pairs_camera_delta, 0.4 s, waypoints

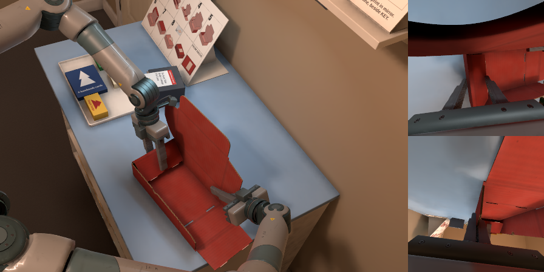R 37 163 1280, -58 -21 79, -77 45 -45, 3. L -149 80 1335, 8 77 63, 66 43 -61, 54. Base. Camera 1900, 8 -62 -78

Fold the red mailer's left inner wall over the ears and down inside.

R: position x=+0 y=+0 z=+0 rotation rx=+0.3 ry=+0.1 rz=-0.1 grip=-3 | L: position x=-7 y=-3 z=+14 rotation rx=+11.7 ry=-4.9 rz=+8.1 grip=-25 | base forward=+0 left=+0 turn_left=+0.0
